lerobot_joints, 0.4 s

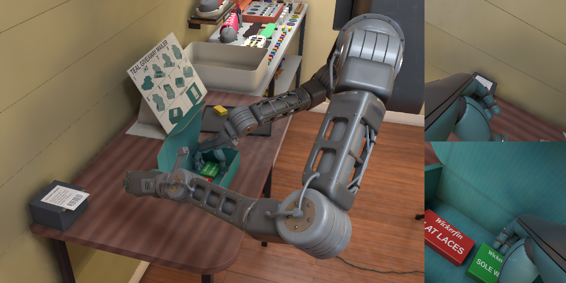R joints 11 17 -50 94 -12 -67 60, 460 -54 860, -1 1 -100, 100 -6 -1, 63, tips 15 8 124, 21 86 126, 4 85 125, -12 86 122. L joints 7 55 -37 103 7 -12 115, 552 223 1013, 36 -79 -50, -91 -42 0, 31, tips 15 -24 124, 21 -70 125, 4 -70 125, -12 -70 122. Torso joints 612. Base. Camera 71 1099 1741, 26 -80 -54, -95 -30 -2
{"right_j1.pos": 10.7, "right_j2.pos": 17.0, "right_j3.pos": -50.1, "right_j4.pos": 93.9, "right_j5.pos": -11.7, "right_j6.pos": -66.5, "right_j7.pos": 59.6, "right_grip.pos": 65, "right_thumb_x.pos": 15.0, "right_thumb_y.pos": 7.8, "right_thumb_z.pos": 124.3, "right_index_x.pos": 21.0, "right_index_y.pos": 85.6, "right_index_z.pos": 125.5, "right_middle_x.pos": 3.6, "right_middle_y.pos": 85.5, "right_middle_z.pos": 125.3, "right_ring_x.pos": -12.3, "right_ring_y.pos": 85.5, "right_ring_z.pos": 121.7, "left_j1.pos": 7.2, "left_j2.pos": 54.6, "left_j3.pos": -37.4, "left_j4.pos": 102.9, "left_j5.pos": 6.9, "left_j6.pos": -12.2, "left_j7.pos": 114.8, "left_grip.pos": 32, "left_thumb_x.pos": 15.5, "left_thumb_y.pos": -24.1, "left_thumb_z.pos": 123.9, "left_index_x.pos": 20.9, "left_index_y.pos": -70.1, "left_index_z.pos": 125.1, "left_middle_x.pos": 4.2, "left_middle_y.pos": -70.2, "left_middle_z.pos": 125.3, "left_ring_x.pos": -12.3, "left_ring_y.pos": -70.0, "left_ring_z.pos": 121.7, "t1.pos": 612.4, "forward.pos": 0.0, "left.pos": 0.0, "turn_left.pos": 0.0}

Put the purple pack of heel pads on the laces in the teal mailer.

{"right_j1.pos": 10.0, "right_j2.pos": 19.7, "right_j3.pos": -48.0, "right_j4.pos": 106.7, "right_j5.pos": -10.3, "right_j6.pos": -78.3, "right_j7.pos": 59.3, "right_grip.pos": 56, "right_thumb_x.pos": 15.0, "right_thumb_y.pos": 11.6, "right_thumb_z.pos": 124.4, "right_index_x.pos": 21.0, "right_index_y.pos": 83.1, "right_index_z.pos": 125.5, "right_middle_x.pos": 3.6, "right_middle_y.pos": 82.1, "right_middle_z.pos": 125.3, "right_ring_x.pos": -12.3, "right_ring_y.pos": 80.5, "right_ring_z.pos": 121.7, "left_j1.pos": 7.0, "left_j2.pos": 54.5, "left_j3.pos": -37.3, "left_j4.pos": 102.9, "left_j5.pos": 6.8, "left_j6.pos": -12.1, "left_j7.pos": 114.8, "left_grip.pos": 32, "left_thumb_x.pos": 15.6, "left_thumb_y.pos": -23.7, "left_thumb_z.pos": 124.5, "left_index_x.pos": 20.7, "left_index_y.pos": -70.3, "left_index_z.pos": 125.1, "left_middle_x.pos": 4.2, "left_middle_y.pos": -70.1, "left_middle_z.pos": 125.2, "left_ring_x.pos": -12.1, "left_ring_y.pos": -69.4, "left_ring_z.pos": 121.7, "t1.pos": 612.3, "forward.pos": 0.0, "left.pos": -0.1, "turn_left.pos": 0.0}
